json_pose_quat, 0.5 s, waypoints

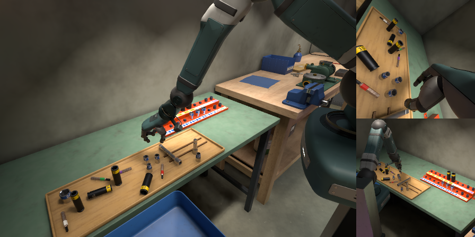R 633 67 107, 10 -22 -97, 91 42 0, 23, tips 15 20 124, 15 74 125, 6 43 74. Base. Camera 239 556 554, 44 -75 -49, -87 -49 -3
{"arm": {"position": [0.633, 0.067, 0.107], "rotation": [0.102, 0.537, 0.835, -0.067], "gripper": 0.023, "thumb": [0.015, 0.020, 0.124], "index": [0.015, 0.074, 0.125], "middle": [0.006, 0.043, 0.074]}, "base": [0.000, 0.000, 0.000]}

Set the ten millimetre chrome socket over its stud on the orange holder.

{"arm": {"position": [0.618, 0.136, 0.073], "rotation": [0.119, 0.468, 0.873, -0.066], "index": [0.015, 0.073, 0.125], "middle": [0.006, 0.044, 0.074]}}
